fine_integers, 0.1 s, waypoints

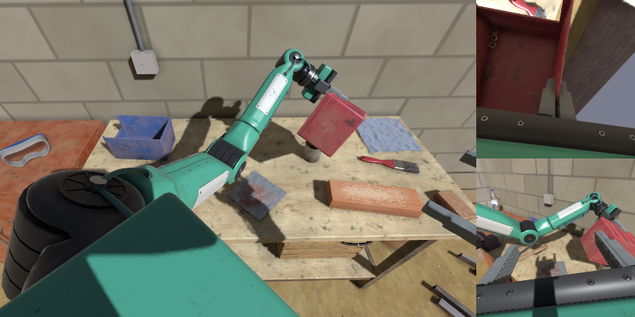R 481 -30 449, 11 99 -7, 98 -10 19, 110. L 819 266 309, 44 -78 -45, 49 -22 85, 3. Camera 115 56 719, 49 48 -73, 69 -72 0
48092,-3020,44941,-12556,-13564,-13874,11000,81926,26571,30852,18650,8280,1184,286

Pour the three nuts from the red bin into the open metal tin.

48056,-3010,44970,-12544,-13569,-13887,11000,83509,23904,30445,17622,9202,697,14
